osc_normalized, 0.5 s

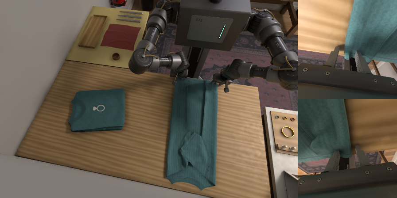R 264 -111 19, -25 7 -97, 0 -100 -7, 43. L 262 151 19, -26 -7 -96, 0 -100 7, 43. Base. Camera 960 -161 1016, -44 -11 -89, -19 98 -3

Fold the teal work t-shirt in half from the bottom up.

[-0.009, 0.002, -0.024, 0.000, 0.000, 0.000, 0.22, -0.006, -0.005, -0.024, 0.000, 0.000, 0.000, 0.21, 0.000, 0.000, 0.000]
